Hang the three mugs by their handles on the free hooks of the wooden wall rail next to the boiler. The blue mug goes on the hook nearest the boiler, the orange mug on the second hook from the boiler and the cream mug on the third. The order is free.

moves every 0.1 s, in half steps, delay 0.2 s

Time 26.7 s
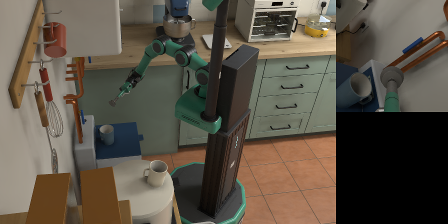C537 R428797662451524416440421512040e498715688

R498530520504494501500
R499516504503498501500
hold
hold
hold
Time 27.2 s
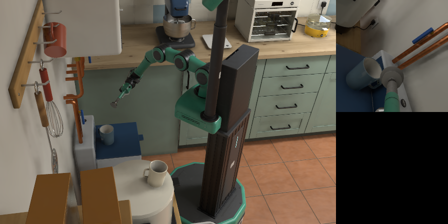C537 R428806670456527414439421506040e499729692

hold
hold
R502498499
R503498497
hold
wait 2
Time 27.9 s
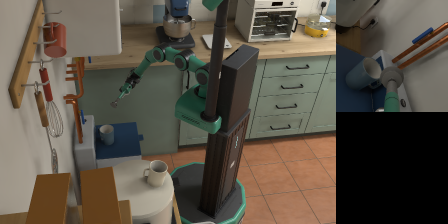C537 R428806669456527415439421506040e499728692

R502500499
R502510499
R503526501e501532497
R503542501e502548499
R503554501e502558499
R502550499e500554500
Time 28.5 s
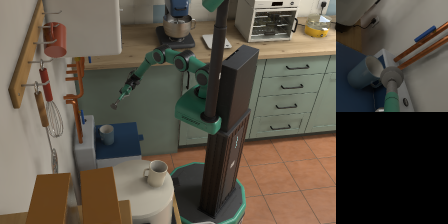C537 R428811669456527415439421506040e499734692

R502546499e500548500
R502538499e500542500
R502538499e500540500
R503536501e500538500
R503536501e500538500
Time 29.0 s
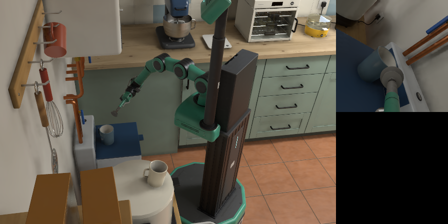C537 R428823669456527415439421506040e499746692

R503534501e500536500
R502528499e501532497
R502516499e501520497
hold
hold
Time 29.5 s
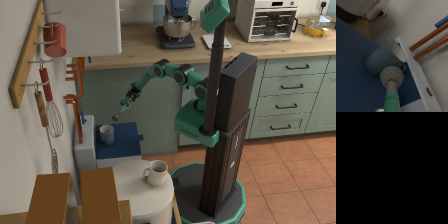C537 R428832669456527415439421506040e499755692

hold
hold
R502500499500500500460
R501506491499498504500
R500514479498498507500
R500526466495496512500
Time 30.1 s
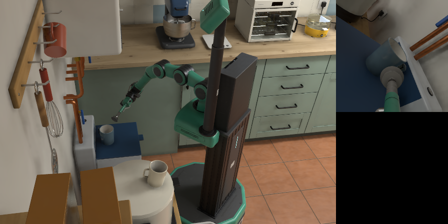C537 R428832669456527414440420506000e499755691

R498534459493498513500
R498536459490500507500
R497528463485502500500
R492516469485500498500
R488504476487498500500
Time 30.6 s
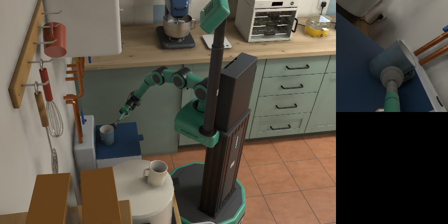C537 R427840659456517412445417512000e497767688

R490498480492496500500
R494500481
R495498485
R496500487
R495500489
